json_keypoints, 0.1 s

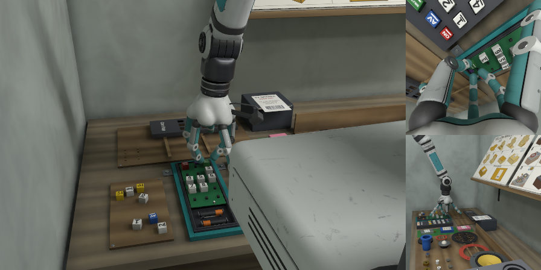R 561 130 869, 1 11 -99, 4 99 11, 20, tips 0 -18 147, 111 -36 131, 10 15 147, -11 15 147, -108 -35 133. Base. Camera -133 320 1289, 86 -23 -46, -25 -97 0
{"arm": {"points": [558.9, 116.5, 988.0, 559.8, 109.7, 866.5, 561.5, 149.7, 871.0], "thumb": [0.0, -18.0, 147.0], "index": [111.2, -35.9, 130.9], "middle": [10.4, 14.7, 146.7], "ring": [-10.8, 14.9, 146.6], "little": [-108.2, -34.9, 133.4]}, "base": [0.0, 0.0, 0.000]}

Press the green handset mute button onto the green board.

{"arm": {"points": [558.9, 116.5, 987.9, 559.8, 109.4, 866.4, 561.6, 149.8, 870.9], "thumb": [0.0, -18.2, 147.0], "index": [113.5, -37.0, 128.5], "middle": [10.2, 14.1, 146.5], "ring": [-10.6, 14.4, 146.5], "little": [-112.3, -36.1, 129.4]}, "base": [0.0, -0.1, 0.000]}
